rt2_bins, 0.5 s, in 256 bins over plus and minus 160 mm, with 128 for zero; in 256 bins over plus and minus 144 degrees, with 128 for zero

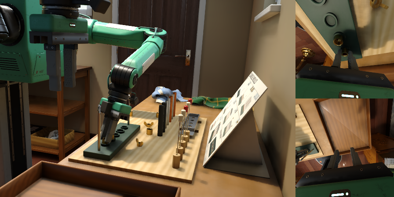R 485 -476 294, 0 0 -100, -6 -100 0, 34. L 430 -157 61, -17 -30 -94, 87 -49 0, 19. Base. Camera 778 -922 387, -26 94 -22, 96 28 4

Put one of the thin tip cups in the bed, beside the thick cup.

0 128 128 128 128 128 128 177 128 128 125 128 128 128 254 128 128 128
